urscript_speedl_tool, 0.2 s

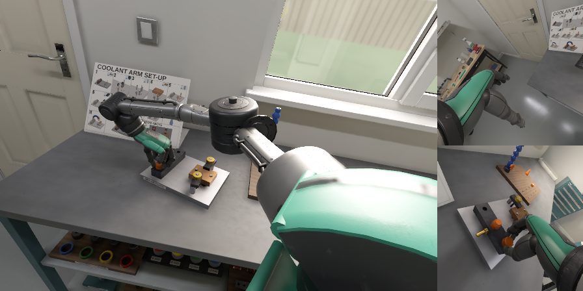R -137 419 514, 0 100 0, 100 0 10, 17, tips 13 30 124, 24 62 125, 6 63 125, -10 43 56, -22 42 51. L -357 0 225, 0 100 0, 80 0 -60, 96, tips 15 12 123, 21 -106 124, 4 -106 125, -13 -107 122, -28 -104 102. Base. Head -53 26. Camera 488, 8 53 84, 99 -14 0

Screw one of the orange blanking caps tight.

speedl(in_tool([0.000, 0.000, 0.000, 0.02, -0.01, -0.05]), a=5) # right
rq_move(247) # right
set_thumb([-0.025, -0.062, 0.019]) # right
set_index([0.001, 0.023, 0.007]) # right
set_middle([0.000, 0.023, 0.008]) # right
set_ring([0.000, 0.000, 0.000]) # right
set_little([0.000, 0.000, 0.000]) # right
speedl(in_tool([0.000, 0.000, 0.000, 0.00, 0.00, 0.00]), a=5) # left
rq_move(0) # left
set_thumb([0.000, 0.000, 0.000]) # left
set_index([0.000, 0.000, 0.000]) # left
set_middle([0.000, 0.000, 0.000]) # left
set_ring([0.000, 0.000, 0.000]) # left
set_little([0.000, 0.000, 0.000]) # left
set_base([0.000, 0.000, 0.00])
set_head([0.00, 0.00])
